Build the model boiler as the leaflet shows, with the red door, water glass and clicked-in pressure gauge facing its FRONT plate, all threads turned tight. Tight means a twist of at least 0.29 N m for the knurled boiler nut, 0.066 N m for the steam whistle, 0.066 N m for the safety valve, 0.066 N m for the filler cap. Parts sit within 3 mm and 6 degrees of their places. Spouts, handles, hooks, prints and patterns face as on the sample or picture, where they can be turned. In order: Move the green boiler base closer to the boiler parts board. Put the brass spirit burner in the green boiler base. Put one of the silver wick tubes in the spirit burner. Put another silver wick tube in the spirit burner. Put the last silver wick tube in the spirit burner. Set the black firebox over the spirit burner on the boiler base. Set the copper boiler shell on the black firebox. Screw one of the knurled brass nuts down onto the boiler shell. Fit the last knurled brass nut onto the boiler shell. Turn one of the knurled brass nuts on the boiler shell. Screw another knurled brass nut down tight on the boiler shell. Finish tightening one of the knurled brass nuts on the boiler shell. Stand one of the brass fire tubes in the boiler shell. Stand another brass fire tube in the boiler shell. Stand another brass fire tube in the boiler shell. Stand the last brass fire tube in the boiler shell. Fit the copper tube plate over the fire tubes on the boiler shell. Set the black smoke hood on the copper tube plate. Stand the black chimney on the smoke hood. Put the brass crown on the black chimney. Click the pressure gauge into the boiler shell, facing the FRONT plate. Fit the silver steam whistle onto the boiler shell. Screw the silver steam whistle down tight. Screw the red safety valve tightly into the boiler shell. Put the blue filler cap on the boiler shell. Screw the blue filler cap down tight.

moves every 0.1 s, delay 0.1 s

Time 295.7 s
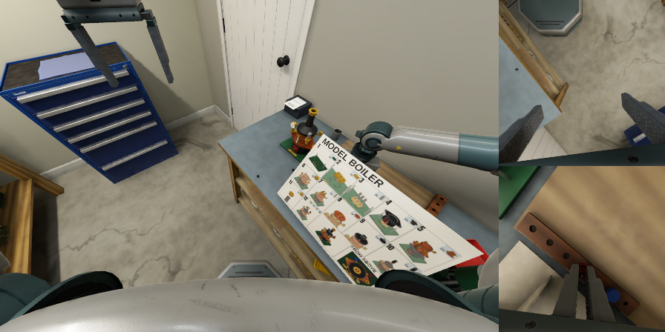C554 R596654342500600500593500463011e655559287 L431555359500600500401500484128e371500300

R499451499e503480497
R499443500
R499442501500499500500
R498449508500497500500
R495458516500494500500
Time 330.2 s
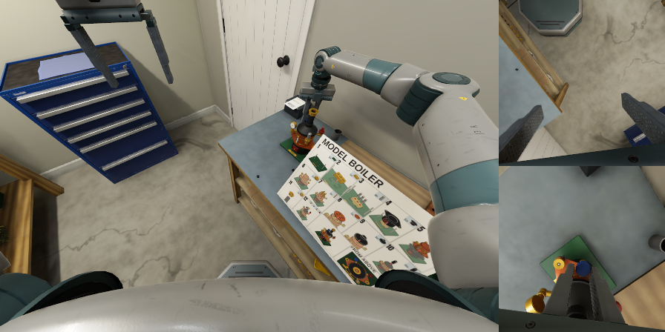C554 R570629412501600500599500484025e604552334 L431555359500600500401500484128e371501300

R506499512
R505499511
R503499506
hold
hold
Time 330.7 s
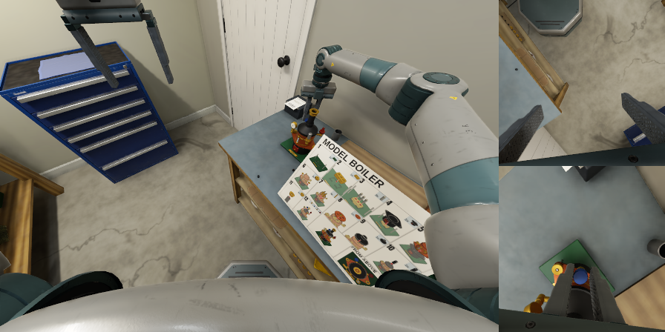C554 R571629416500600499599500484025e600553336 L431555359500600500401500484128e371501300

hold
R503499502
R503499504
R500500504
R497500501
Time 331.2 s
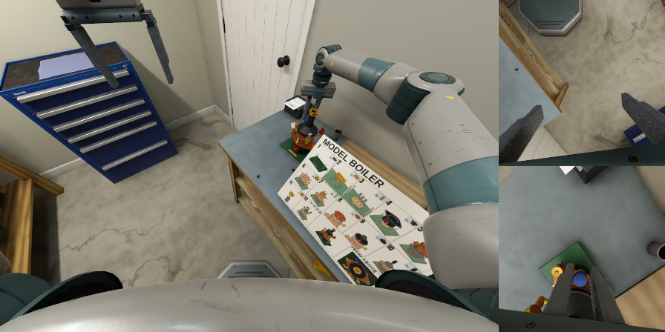C554 R572629417500600500599500484026e599553336 L431555359500600500401500484128e371501300

R494500492
R495499483501499500500
R498498484500492500500
R501498492500486501500
R502498499500487500500
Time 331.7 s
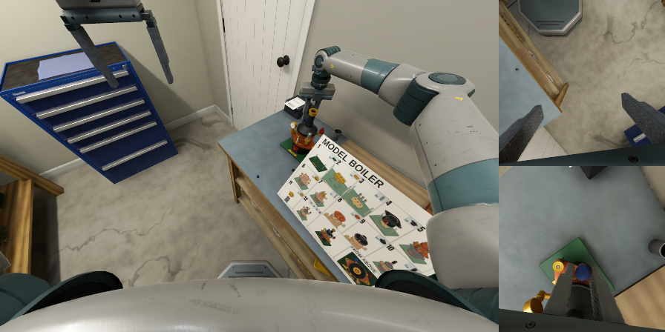C554 R570629413500600500599500489025e602553334 L431555359500600500401500484128e371501300

hold
hold
R501499499500500500495
hold
R500499498500500501495
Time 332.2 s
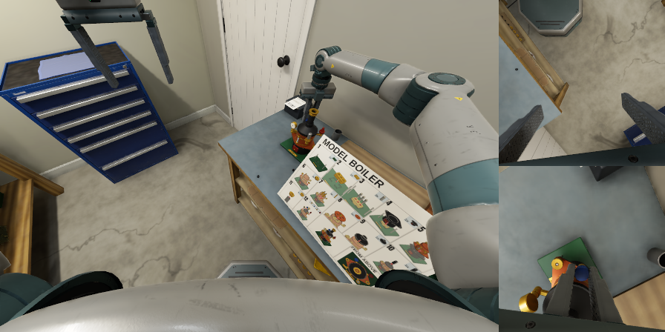C554 R571629414500600500600500498022e603553334 L431555359500600500401500484128e371501300

hold
R500499498500504500500
R500499498500522500500
R500499498500539500500
R500499499500535500500
R500499499500520500500
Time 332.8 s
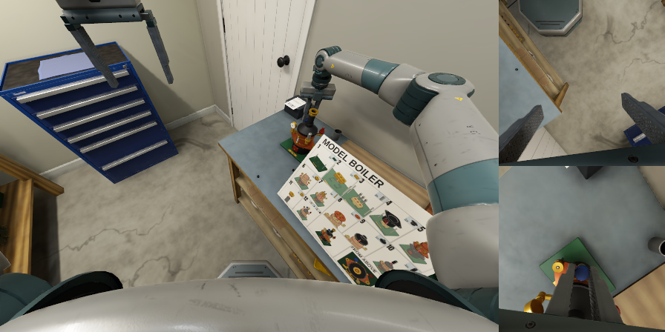C554 R570629414500600500597500476022e603553334 L431555359500600500401500484128e371501300

hold
hold
hold
R500499498500508500500
R500499498500514500500
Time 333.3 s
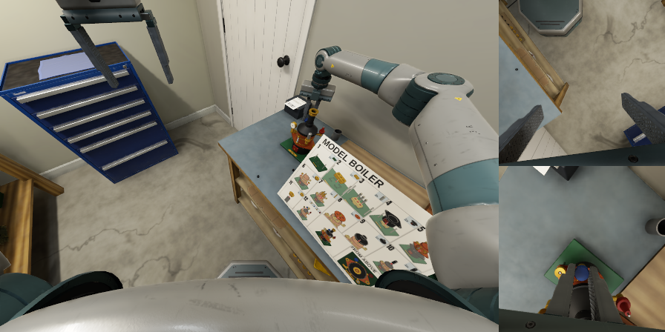C554 R571629414500600500592500460022e602553335 L431555359500600500401500484128e371501300

R500499499500513500500
hold
hold
hold
R500499499501501500510
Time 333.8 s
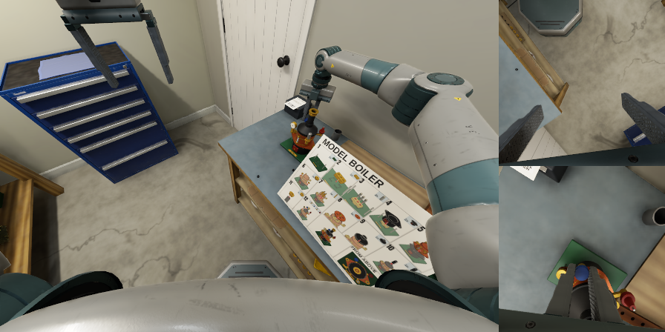C554 R571629414500600500586500449021e602553335 L431555359500600500401500484128e371501300

R500499499501501500507
hold
R501498498
hold
hold
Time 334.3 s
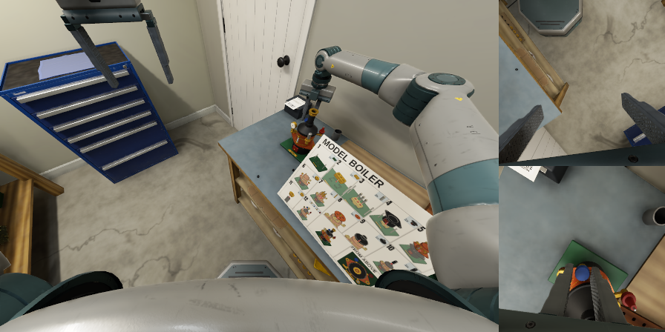C554 R570629414500600500586500448028e603553334 L431555359500600500401500484128e371501300

hold
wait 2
R500489499
R500477499
R500459499
R501447498
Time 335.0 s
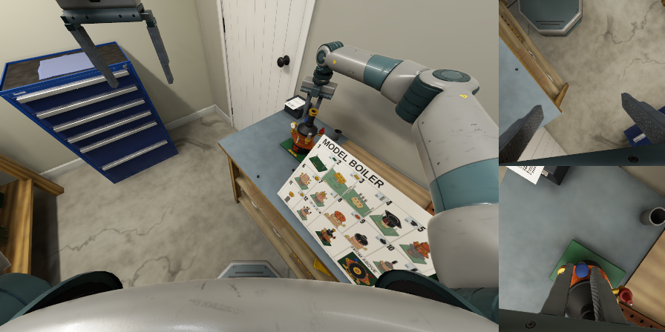C554 R571626414500600500585500448028e603551334 L431555359500600500401500484128e371501300

R502441496
R504444494499500500507e497470498
R511455488
R519467482500500500511
R531479471500500500500
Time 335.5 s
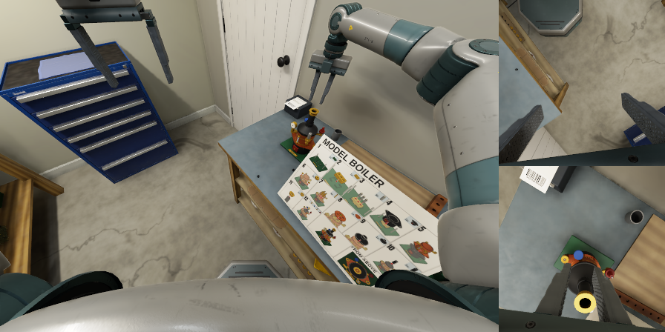C554 R573600412500600500585500448046e605538333 L431555359500600500401500484128e371500300

R540487463500500500512
R546491457
R547493455499500500512
R547492455
R546492456499500501508
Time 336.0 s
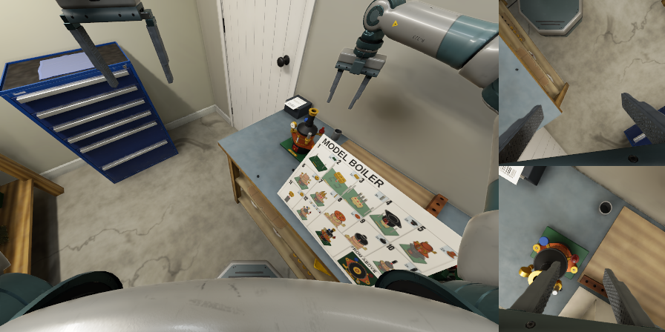C554 R591595395501600501586500448070e626535319 L431555359500600500401500484128e371500300

R541494460
R534497466
R523502478
R513507488
R504507495
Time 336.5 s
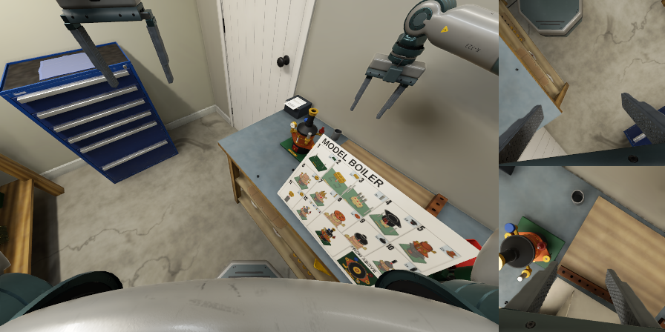C554 R607594380499600500586501448078e643536303 L431555359500600500401500484128e371500300

hold
R499500498
hold
hold
hold
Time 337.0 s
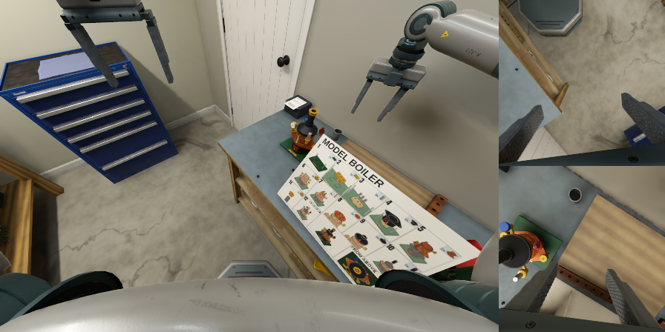C554 R608596379500600500586500448078e644537302 L431555359500600500401500484128e371500300

hold
hold
R498499500
hold
hold
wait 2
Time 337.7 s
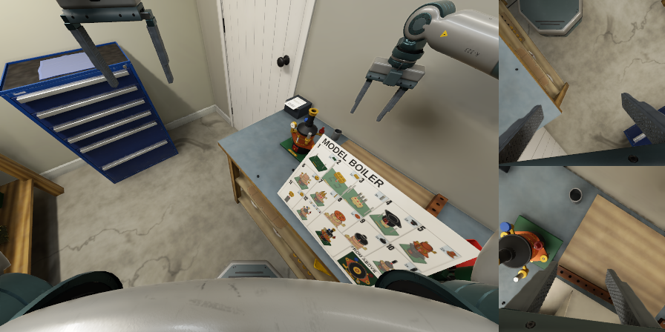C554 R608596380500600500586500448078e644537302 L431555359500600500401500484128e371500300

hold
hold
hold
hold
hold
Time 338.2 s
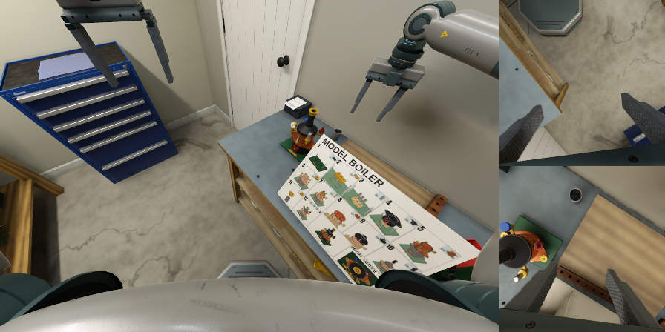C554 R608596380500600500586500448078e644537302 L431555359500600500401500484128e371500300

hold
hold
hold
hold
hold
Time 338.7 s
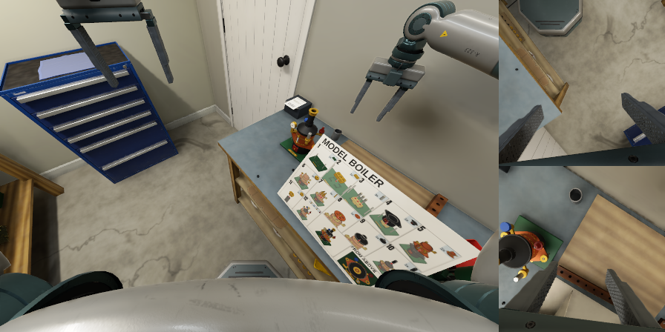C554 R608596380500600500586500448078e644537302 L431555359500600500401500484128e371500300

done
